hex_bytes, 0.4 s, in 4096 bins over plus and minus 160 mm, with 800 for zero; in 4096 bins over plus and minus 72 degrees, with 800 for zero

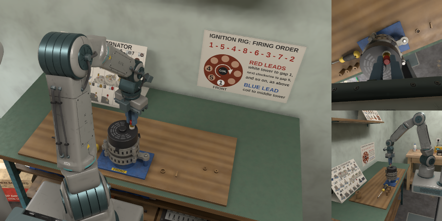R -84 865 905, 0 100 0, 82 0 -58, 14. Base. Camera 1087, 3 67 74, 100 -4 0

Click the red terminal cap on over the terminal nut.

800800800800800800C6C800800800
